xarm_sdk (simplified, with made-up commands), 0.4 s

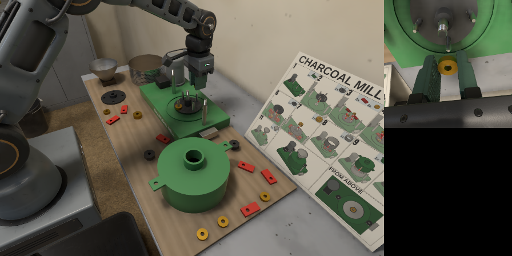R 580 123 142, 0 0 -100, -2 100 0, 24. Base. Camera 243 -420 521, 37 64 -67, 87 -50 1
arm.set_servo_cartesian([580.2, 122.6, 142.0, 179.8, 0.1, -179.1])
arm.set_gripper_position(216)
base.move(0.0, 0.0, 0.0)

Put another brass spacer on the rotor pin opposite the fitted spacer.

arm.set_servo_cartesian([579.5, 123.2, 136.5, 179.8, 0.0, -179.6])
arm.set_gripper_position(5)
base.move(0.1, 0.0, 0.0)
